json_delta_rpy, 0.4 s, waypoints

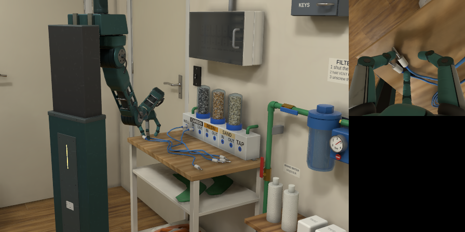R 499 163 19, 6 -3 -100, 11 -99 4, 58, tips 0 -37 153, 32 19 153, -32 19 153. Base. Camera -1212 -1376 662, 76 61 -23, 62 -78 0

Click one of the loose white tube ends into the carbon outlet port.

{"arm": {"position": {"x": 15.7, "y": -7.0, "z": -2.6}, "rotation": {"roll": 0.0, "pitch": 0.0, "yaw": 0.5}, "thumb": {"thumb_x": 0.0, "thumb_y": 0.6, "thumb_z": -0.1}, "index": {"index_x": -0.3, "index_y": -0.1, "index_z": -0.1}, "middle": {"middle_x": 0.7, "middle_y": 0.3, "middle_z": 0.1}}}
